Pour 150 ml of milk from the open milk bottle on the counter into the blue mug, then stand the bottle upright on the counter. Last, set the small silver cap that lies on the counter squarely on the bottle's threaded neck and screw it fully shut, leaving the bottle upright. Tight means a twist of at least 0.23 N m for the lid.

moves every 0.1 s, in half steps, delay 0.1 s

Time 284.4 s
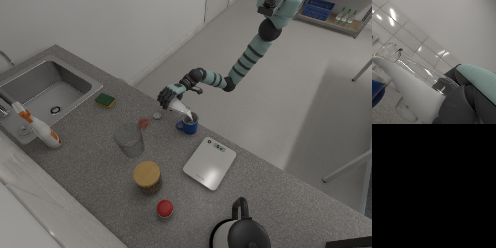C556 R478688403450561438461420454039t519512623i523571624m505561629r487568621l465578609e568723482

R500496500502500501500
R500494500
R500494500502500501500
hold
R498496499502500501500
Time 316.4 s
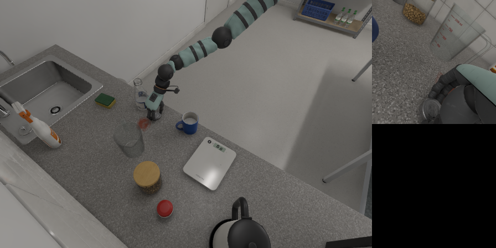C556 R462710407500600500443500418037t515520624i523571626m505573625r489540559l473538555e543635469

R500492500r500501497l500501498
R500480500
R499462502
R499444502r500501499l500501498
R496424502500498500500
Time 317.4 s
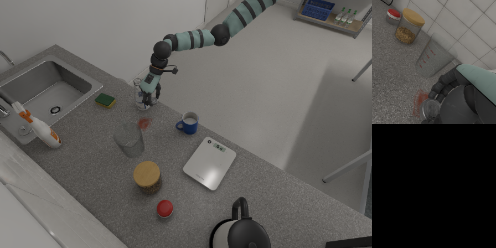C556 R461676408499600500446499416037t515520624i523571626m505573625r488542556l472539551e538632472

R480406519501494498500
R465416528501494498500
R449448544499492497500
R436478555498492499500
R441496554500494500500
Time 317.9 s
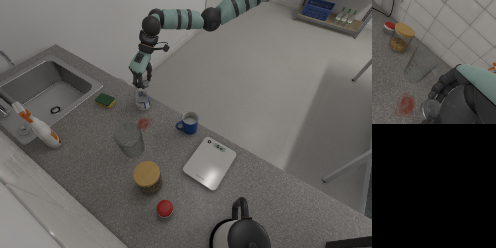C556 R448658420499600500452500412037t515520624i523571626m505573625r488542556l472539551e525614477

R453502542500496500500
R467502529500498500500
R480502519
R491502508
hold
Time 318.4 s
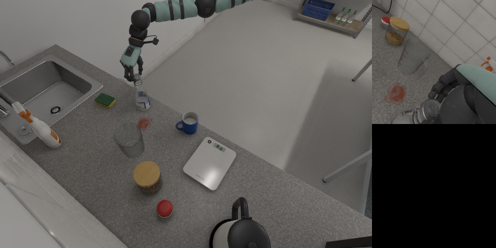C556 R442659425500600500453500411037t515520624i523571626m505573625r488542556l472539551e520604481

hold
hold
R503506499
R503512499
R503516499
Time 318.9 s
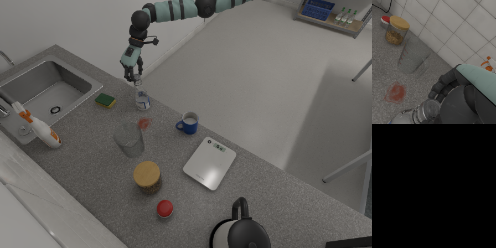C556 R442660425500600500453500412037t515520624i523571626m505573625r488542556l472539551e521605481

R503514499
R502512501t502514498r500501500l500501500
R500512500
R500510500
R500508500
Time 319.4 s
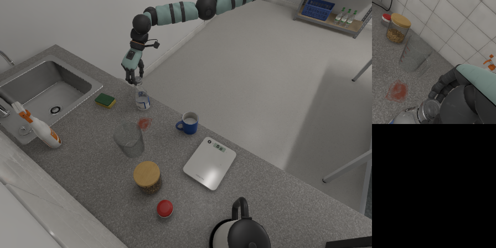C556 R442664425500600500453500412037t515520624i523571626m505573625r488543556l472540551e521607481

R500506500
Rt501510498i500495499m500495499
Rt500503500i500498500m500498500
Rt500499500i500501500m500501500
hold
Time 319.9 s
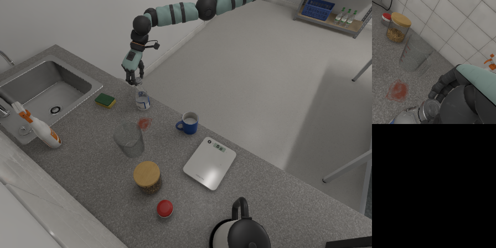C556 R442664425499600500453500412039t515519625i523572626m505574626r488543556l472540551e522607481

Ri500501500
Rt500499500i500501500m500501500
Rt500497500i500503500m500503500
hold
Rt500499500i500503500m500501500r500499502l500499502
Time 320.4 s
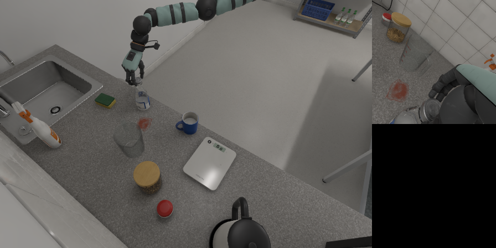C556 R442664425500600500453500412045t515516625i523576626m505577626r488543556l472540551e522607481

Rr500499505l500499504
R499496502m500499500r500499505l500499504
R498484503r500499506l500499505
R495474504r500499505
R496480502r500499504l500499503
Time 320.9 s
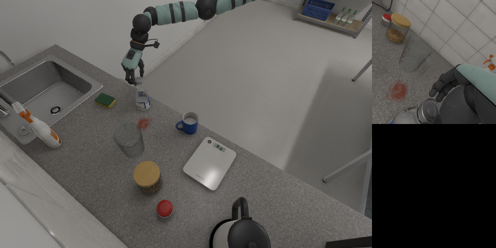C556 R442661426499600500453500412045t515517625i523577626m505576626r489541564l473538558e521606481

hold
hold
Rt500502500i500497500m500498500l500500501
Rt500506500i499494500m500495500
Ri499494500m500495500
